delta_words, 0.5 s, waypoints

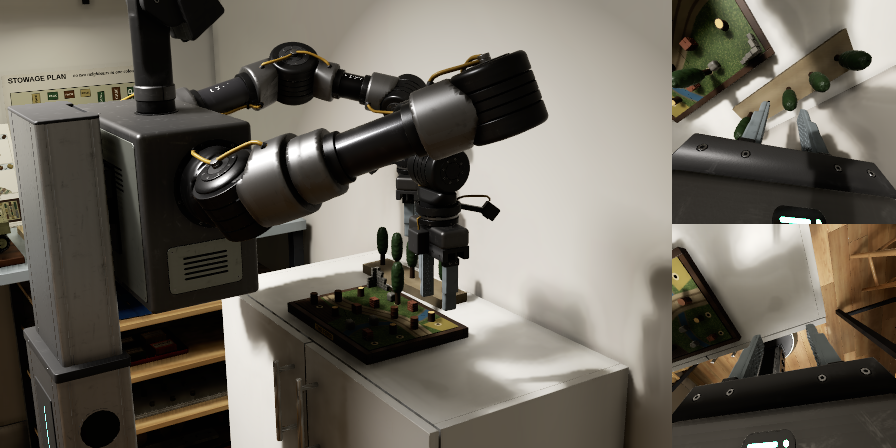R 148 511 1344, 0 100 -1, 39 -1 -92, 60. L 147 545 1842, 0 100 -1, 26 1 97, 40. Base. Camera 1481, -1 28 96, 100 3 0

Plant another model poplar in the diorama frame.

R right 0 L right 3 down 2 away 9 tipaway 0 B500500500
